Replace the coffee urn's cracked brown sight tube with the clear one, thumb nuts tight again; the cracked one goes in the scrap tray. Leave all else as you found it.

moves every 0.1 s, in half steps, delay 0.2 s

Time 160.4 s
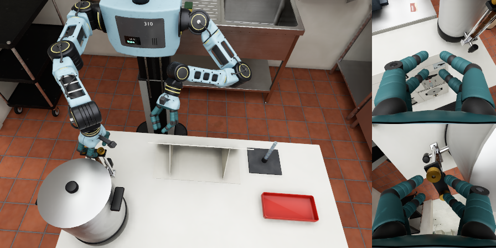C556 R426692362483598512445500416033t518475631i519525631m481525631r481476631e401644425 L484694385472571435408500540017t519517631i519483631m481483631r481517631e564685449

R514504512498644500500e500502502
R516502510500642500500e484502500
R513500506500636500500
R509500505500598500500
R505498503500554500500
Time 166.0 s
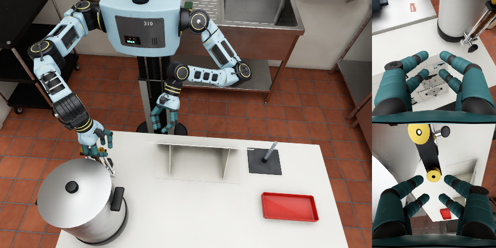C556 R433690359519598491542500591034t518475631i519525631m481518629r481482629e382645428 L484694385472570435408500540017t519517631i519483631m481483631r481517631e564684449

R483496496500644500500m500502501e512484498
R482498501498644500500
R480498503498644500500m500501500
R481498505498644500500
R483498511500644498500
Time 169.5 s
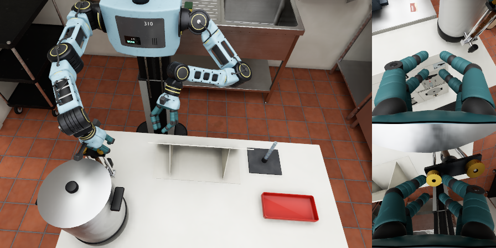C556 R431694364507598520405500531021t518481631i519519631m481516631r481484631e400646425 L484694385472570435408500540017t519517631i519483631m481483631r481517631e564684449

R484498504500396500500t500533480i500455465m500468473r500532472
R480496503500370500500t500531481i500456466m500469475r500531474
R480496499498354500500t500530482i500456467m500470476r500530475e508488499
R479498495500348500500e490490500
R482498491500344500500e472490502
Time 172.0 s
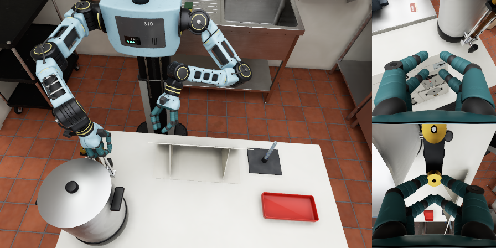C556 R434694360521598501498500600017t519484630i519517630m481505626r481496626e385647427 L484694385472570435408500540017t519517631i519483631m481483631r481517631e564684449

hold
hold
hold
R499496504500508500500t499516493i500474487m500483490r500517489
R498494502500518500500t500499500i500499500m500501500r500501500
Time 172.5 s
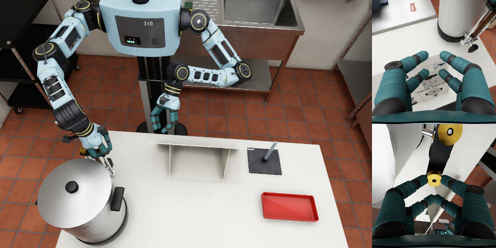C556 R434694361521598504481500598017t519484630i519517630m481505626r481496626e386647427 L484694385472571435408500540017t519517631i519483631m481483631r481517631e564684449

R498488500500542500500t500498500i500502500m500502500r500498500
R497484494500570500500t500497500i500504500m500503500r500496500
R497478490500602500500t500495500i500506500m500509502r500489502e479488507
R494476489500624500500t500494500i500506500m500512503r500486503e481482505
R490478487500636500500t500496500i500503500m500512503r500487503
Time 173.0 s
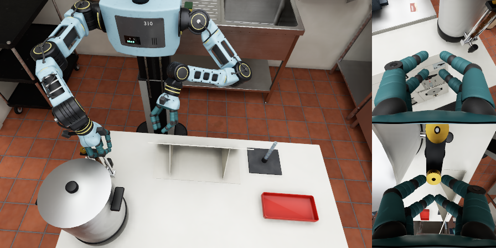C556 R434692360521598498507500600024t519480630i519520631m481509627r481492627e385646427 L484694385472571435408500540017t519517631i519483631m481483631r481517631e564684449

R488486490500642500500t500499501m500509503r500491503
R487492492500644498500m500506502r500494502
R485498494500644498500e506488499
R483498496500644498500e514486498
R482498501500644500500e524484496
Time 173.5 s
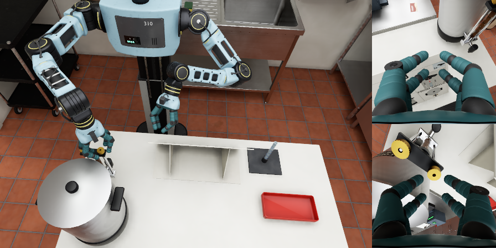C556 R431689357510598482587500550033t519476631i519524631m481523631r481477631e381643428 L484694385472571435408500540017t519517631i519483631m481483631r481517631e564684449

R481498505500644500500m500501500r500499500
R481500509500644500500
R483498511500644500500
R484498515500644502500
R487498518500644502500e553496492
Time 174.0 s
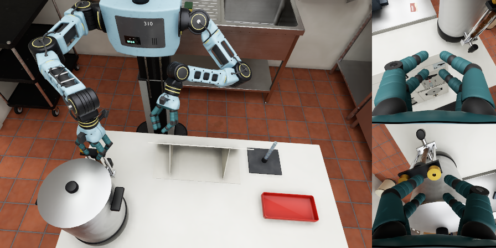C556 R427689357491598482587500452033t519476631i519524631m481524631r481476631e385641428 L484694385472571435408500540017t519517631i519483631m481483631r481517631e564684449

R491500522498644502500e555494492
R495502521498644502500
R499506522498642500500
R503512522500642500500
R505520521500642500500
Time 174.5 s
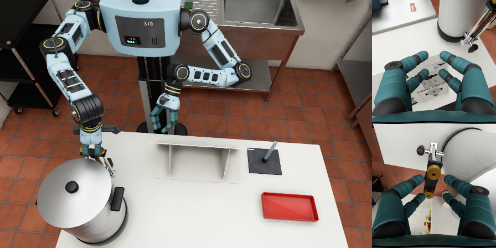C556 R425689360479598500503500400033t519476631i519524631m481525631r481475631e395640426 L484694385472571435408500540017t519517631i519483631m481483631r481517631e564684449

R507522519500644500500
R511520519498644500500
R513512516498644502500
R514506514500644502500
R515502508500644500500e490504502
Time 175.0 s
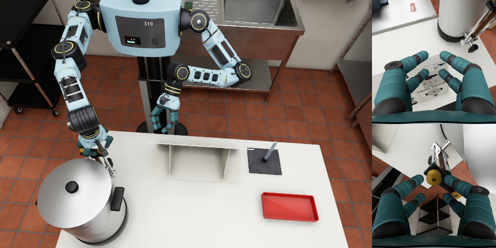C556 R427693364489598517416500446033t519476631i519524631m481525631r481475631e404644425 L484694385472571435408500540017t519517631i519483631m481483631r481517631e564684449

R515500506500636500500e473502498
R511498504500598500500
hold
hold
hold
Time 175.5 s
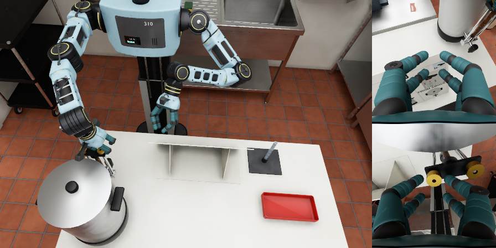C556 R431693364506598520405500532033t519476631i519524631m481525631r481475631e400645425 L484694385472570435408500540017t519517631i519483631m481483631r481517631e564684449

hold
hold
R497500505t499505500i500491500m500495500r500505500
R495500505500496500500
R497500505500494500500t500505500i500496500m500495500r500505500
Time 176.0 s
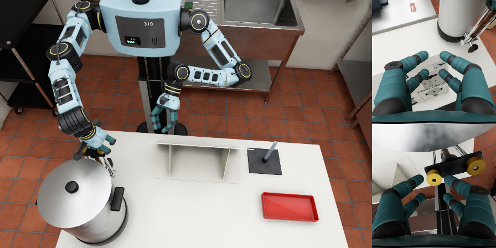C556 R431693364507598520407500536033t519476631i519524631m481525631r481475631e399645425 L484694385472570435408500540017t519517631i519483631m481483631r481517631e564684449

R497500505500492500500t500505500i500501500m500495500r500505500
R497500505500488500500t500501500m500495500r500505500
R495500505500480500500t500508497i500486496m500488496r500511496
R493498507500458500500t500524488i500463480m500467481r500533481
R489498508498432498500t500536476i500451460m500456462r500544462
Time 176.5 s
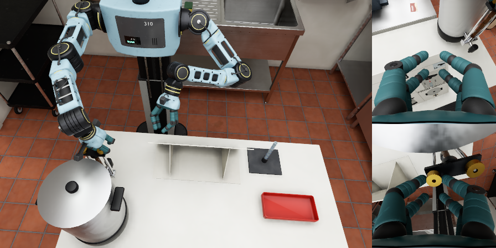C556 R431694364506598520405500531022t518481632i519520631m481516631r481484631e400645425 L484694385472570435408500540017t519517631i519483631m481483631r481517631e564684449

R484498504498398498500t500535477i500452460m500466469r500535469
R480496503498370500500t500532480i500454463m500469474r500531474
R480496499500354500500t500531482i500455465m500470476r500530476
R479496495500346500500t500530482
R482496491500344500500m500471476e478490499
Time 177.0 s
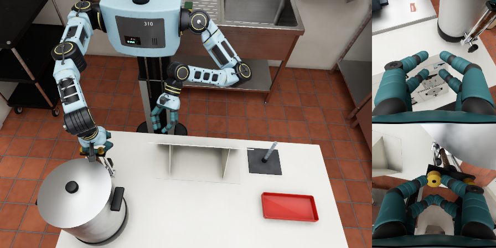C556 R428694364494598519405500470017t519484630i519517631m481504626r481495626e403645425 L484694385472570435408500540017t519517631i519483631m481483631r481517631e564684449

R484496488500344500500e465488499
R490496485500344500500e460486502
R494496485500344500500
R498496484500344500500
R502496486500344500500
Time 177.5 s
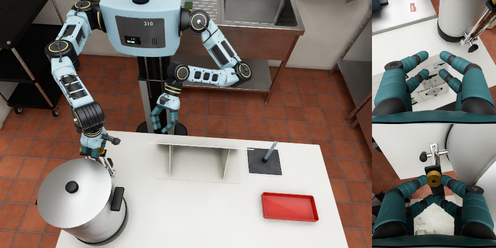C556 R425694361479598503485500401017t519484630i519517631m481505626r481495626e398643425 L484694385472571435408500540017t519517631i519483631m481483631r481517631e564684449

R508496487500344500500e453498507
R510496488502344500500e455496511
R515496492502344500500
R516496496502344500500
R518496501500344500500
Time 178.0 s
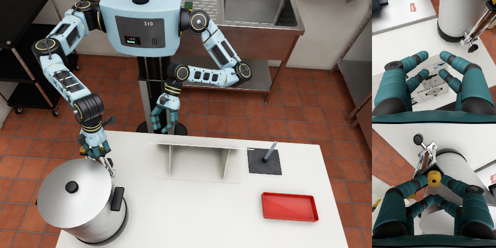C556 R427694357488598483582500443017t519484630i519517631m481505626r481495626e387642427 L484694385472571435408500540017t519517631i519483631m481483631r481517631e564684449

R517494506500344498500
R518494509500344498500e486512504
R516494514500344500500e500508500
R513494516500344500500e514506496
R509494521500344500500e521506495
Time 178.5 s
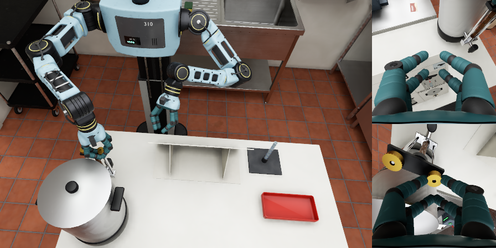C556 R432693357510598482587500549017t519484630i519517631m481505626r481495626e381645429 L484694385472571435408500540017t519517631i519483631m481483631r481517631e564684449

R506494523500344500500e533506491
R503498522500352500500i500454463m500470475r500530475e543504489
R501500518500394500500e537502490
R500500512500442500500
hold
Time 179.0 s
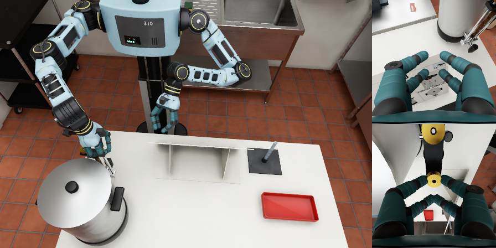C556 R434693360521598501497500600017t519484630i519517631m481504626r481495626e384646427 L484694385472571435408500540017t519517631i519483631m481483631r481517631e564684449

hold
hold
hold
R499476504t500531482i500454462m500469474r500531474
R498456510500504500500
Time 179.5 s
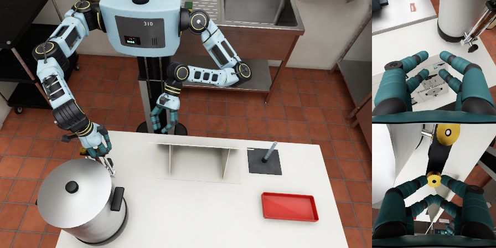C556 R434693361520598504481500598017t519484630i519517631m481504626r481495626e387646427 L484694385472571435408500540017t519517631i519483631m481483631r481517631e564684449

R496446541500526500500
R493458576498550500500
R482488606500578500500e380502547
R469520618500594498500e372510562
R457556614502604498500t500530483m500470475r500530475
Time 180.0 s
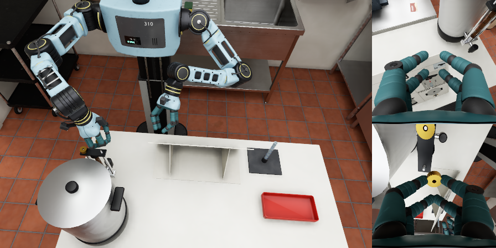C556 R433686368520598500498501600017t518484630i519517631m481504626r481495626e380644429 L484694385471570435408500540017t519517631i519483631m481483631r481517631e564684449

R446584599504604497500
R441604580504600497500
R437618564504596497500
R437624550502592498500
R435628540502588500500
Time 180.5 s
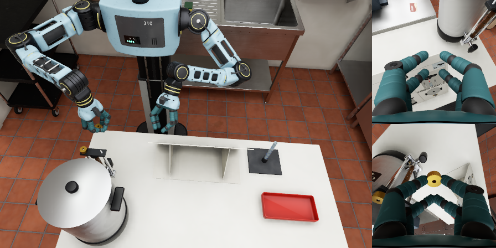C556 R423699387516598486564501577017t518484630i519517631m481504626r481495626e357648442 L483694385472571435408500540017t519517631i519483631m481483631r481517631e564684449

R436630532502584500500e475542536
R437630528502584500500e484542529
R439632523500584500500e489542524
R440632519500588500500e498546516
R442634517500592500500e507550509
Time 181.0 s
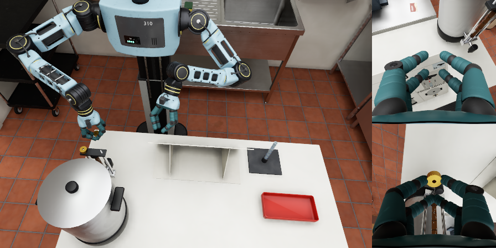C556 R410726394505598480597499524017t518484630i519517631m481504626r481495626e349657452 L483694385472571435408500540017t519517631i519483631m481483631r481517631e564684449

R446634516500596500500
R456636517498592500500
R466632515498584502500
R481612511498556502500
R491586507498530500500
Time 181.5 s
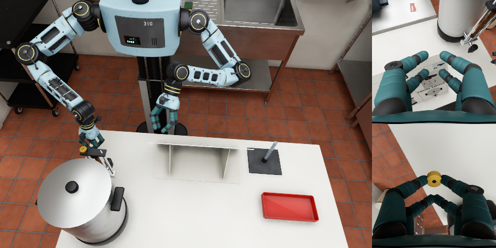C556 R398755397492598481592500460017t518484630i519517631m481504626r481495626e350668454 L483694385472571435408500540017t519517631i519483631m481483631r481517631e564684449

R498550502
hold
R500506502500500500500
hold
R500498502
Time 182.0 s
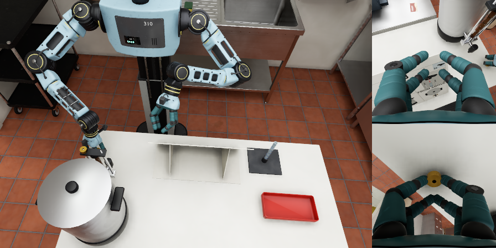C556 R396769398488598483582500443017t518484630i519517631m481504626r481495626e355676453 L483694385472571435408500540017t519517631i519483631m481483631r481517631e564684449

hold
hold
hold
R504498499
hold
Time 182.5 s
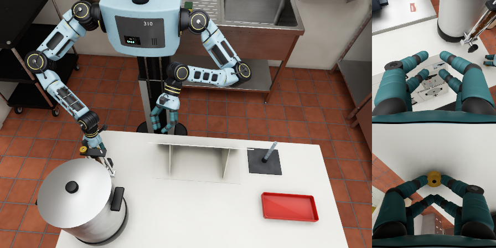C556 R396769398489598483582500443017t518484630i519517631m481504626r481495626e355676453 L483694385472571435408500540017t519517631i519483631m481483631r481517631e564684449

hold
hold
R500498500t500529484i500454461
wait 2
Rt500517493i500470483m500482488r500519488
R500498502500502500500t500502499i500497499m500498499r500502499
Rt500498500i500502500m500502500r500498500
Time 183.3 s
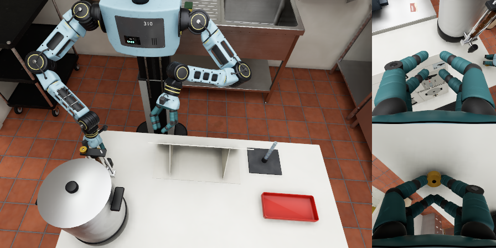C556 R397769397488598483582500443017t518484630i519517630m481504626r481495626e355677453 L483694385472571435408500540017t519517631i519483631m481483631r481517631e564684449

R500494502t500497500i500504500m500503500r500496500
R501470504500506500500t500492500i500508500m500512502r500488502
R501440506500518500500t500490500i500509500m500515503r500485503
R502410510500554500500t500494501i500506500m500515504r500486504e484468498
R502396516500592500500i500502500m500511503r500490503
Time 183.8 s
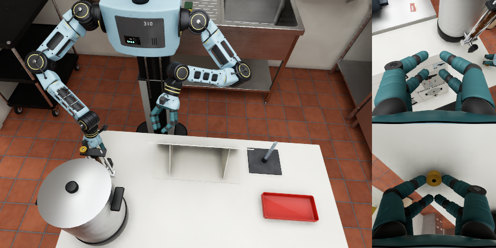C556 R397769397488598483582500443024t518480630i519521631m481508626r481491626e355676453 L484694385472571435408500540017t519517631i519483631m481483631r481517631e564684449

R507388521500622500500r500494502
R510388527500636500500m500504501r500496501
R514388528502640502500
R517388530502642502500e507482483
R523386529502642502500r500499500e509482480
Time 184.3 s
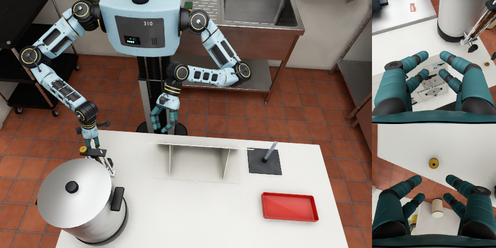C556 R397747400481598492534499406038t518473631i519527631m481526631r481475631e352671453 L484694385472571435408500540017t519517631i519483631m481483631r481517631e564684449

R528384524502642500500e509480480
R533380517502642500500e511480478
R535378507502642500500e510466474
R539374490502642500500e513442466
R542372471502638500500e516426461
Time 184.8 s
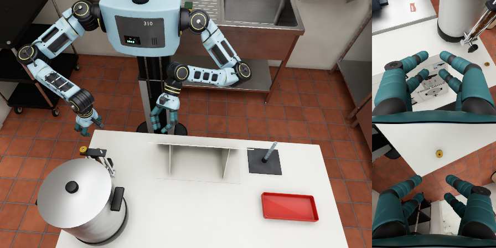C556 R402724406484598512438500421038t518473631i519527631m481527631r481473631e353667450 L484694385472571435408500540017t519517631i519483631m481483631r481517631e564684449

R543376447502624500500e529420453
R539386423502606500500e543420449
R531402400502582500500e560434444
R527416383500562500500e578446440
R519432372500542500500e598456441
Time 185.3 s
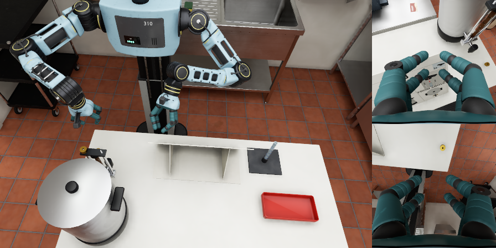C556 R410701400499598520400500495038t518473631i519527631m481527631r481473631e357654442 L483694385472571435408500540017t519517631i519483631m481483631r481517631e564684449

R516450368498528500500e620462439
R511482385498516500500e620470449
R509514410496508501500e609486461
R504542445e573504477
R500556476e535524491
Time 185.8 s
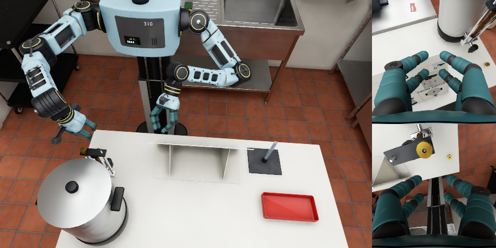C556 R415686372508597521406500535038t518473631i519527631m481527631r481473631e378644430 L484694385472571435408500540017t519517631i519483631m481483631r481517631e564685449

R497546494e512524496
R494528503
R496510503498500500500
hold
R501500504
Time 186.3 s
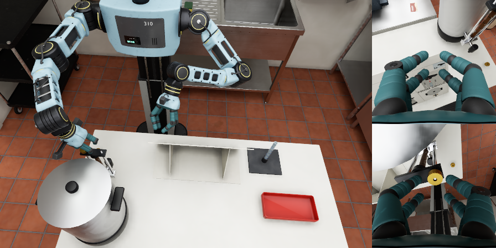C556 R415694365508598520407500536038t518473631i519527631m481527631r481473631e386646427 L484694385472570435408500540017t519517631i519483631m481483631r481517631e564684449

hold
hold
hold
hold
hold
R497500507
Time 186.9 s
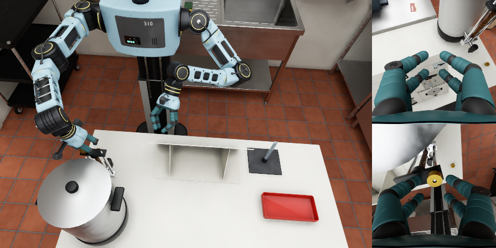C556 R415694365508598519407500536038t518473631i519527631m481527631r481473631e386646427 L484694385472571435408500540017t519517631i519483631m481483631r481517631e564684449

hold
hold
hold
hold
R501498504t500512500i500489500m500488500r500512500
R501496504i500488500
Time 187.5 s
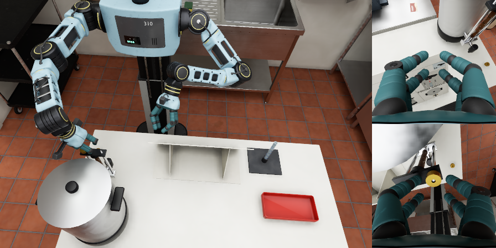C556 R415694365508598519407500536038t518473631i519527631m481527631r481473631e385647427 L484694385472571435408500540017t519517631i519483631m481483631r481517631e564684449

Rt500505499i500493499m500493499r500507499
R499498504500496500500t500517492i500474488m500474488r500526488
R499498504500494500500t500530483i500458471m500459471r500541471
R499498504500492500500t500537474i500450455m500456458r500544458
R497496505500488500500m500463464r500537464
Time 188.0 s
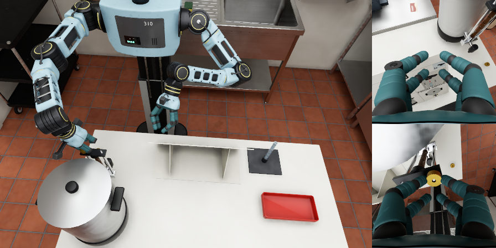C556 R415694365508598520406500535018t518483630i519517630m481506627r481494626e385646427 L484694385472571435408500540017t519517631i519483631m481483631r481517631e564684449

R495496505500478500500t501537475i500450453m500463463r500537464
R493496505498456500500i500449452r500538463
R489496506498432500500i500449451m500462462
R484496504498398500500
R482496501500372500500
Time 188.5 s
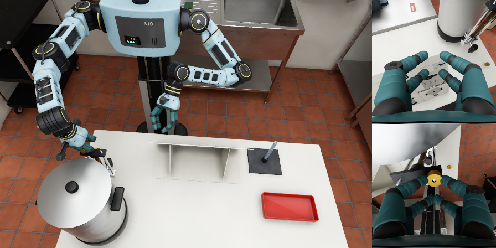C556 R415694366505598521403500523017t519484629i519517630m481504625r481496625e387646427 L484694385472571435408500540017t519517631i519483631m481483631r481517631e564684449

R479496497500354500500t499536475i500450452m500463463r500537463e508488499
R481496493500346500500e496486501
R484496488500344500500t499536476i500450453m500463464r500537464e486484504
R488496486500344500500
R491496483500344500500
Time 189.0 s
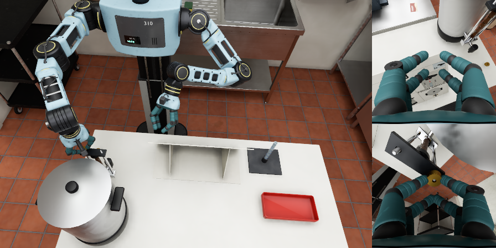C556 R411694365486598515427500432017t519484629i519517630m481504626r481496626e388645427 L484694385472571435408500540017t519517631i519483631m481483631r481517631e564684449

R495496483500344500500
R502496484500344500500e458494515
R506496483500344500500e461494512
R510496486502344500500e460496516
R512496488502344500500e460502518
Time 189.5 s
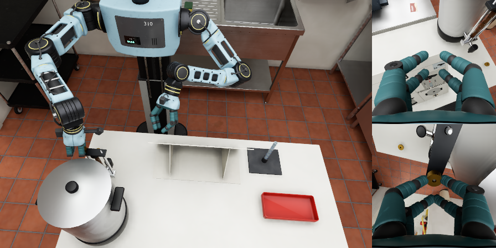C556 R409694360480598493529500404017t519484629i519517630m481504626r481496626e381644429 L484694385472570435408500540017t519517631i519483631m481483631r481517631e564684449

R517496493502344500500e468506513
R520496497500344500500e468508515
R520496501500344500500t500535477i501450454m500463465r500536465e475512512
R519496505500344500500e485510506 Le500492500
R520496511500344500500e496512501
